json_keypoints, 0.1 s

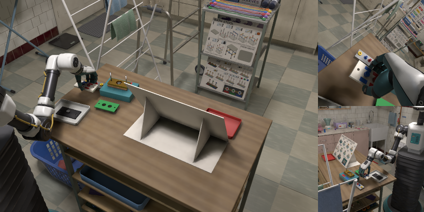R 556 -264 79, 0 0 -100, 98 -22 0, 47, tips 15 15 124, 21 78 125, 4 78 125, -12 77 122, -28 74 109. Base. Camera -614 -804 993, 75 11 -65, 14 -99 -1
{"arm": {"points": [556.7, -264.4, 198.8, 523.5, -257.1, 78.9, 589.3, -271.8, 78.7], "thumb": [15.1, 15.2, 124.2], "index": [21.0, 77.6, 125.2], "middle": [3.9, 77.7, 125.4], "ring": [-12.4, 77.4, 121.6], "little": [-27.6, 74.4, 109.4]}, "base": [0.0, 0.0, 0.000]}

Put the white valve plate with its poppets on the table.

{"arm": {"points": [551.0, -249.9, 165.6, 525.2, -244.1, 45.7, 576.2, -255.5, 45.6], "thumb": [15.1, 28.9, 122.2], "index": [21.0, 71.6, 124.2], "middle": [4.0, 72.8, 124.4], "ring": [-11.9, 74.4, 120.9], "little": [-27.6, 74.2, 109.4]}, "base": [-0.1, -0.1, 0.000]}
